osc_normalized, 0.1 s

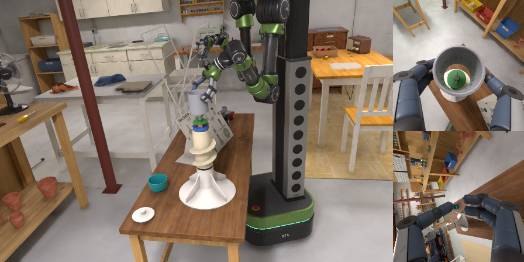R 354 -376 498, 77 29 -56, -41 -44 -80, 16, tips 0 -17 130, 12 16 131, -12 16 131. L 488 426 473, 63 33 -70, 45 -89 -1, 72, tips 0 46 145, 12 -43 146, -12 -44 146. Base. Camera 662 1615 852, -11 -91 -41, -98 17 -10

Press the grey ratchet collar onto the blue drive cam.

[0.000, 0.000, 0.000, 0.000, 0.000, 0.000, 0.75, 0.000, 0.000, 0.000, 0.000, 0.000, 0.000, 0.000, 0.000, 0.000, 0.001, 0.000, -0.034, 0.000, 0.000, 0.000, 0.08, 0.000, 0.000, 0.000, 0.000, 0.000, 0.000, 0.000, 0.000, 0.000, 0.000, 0.000, 0.000]
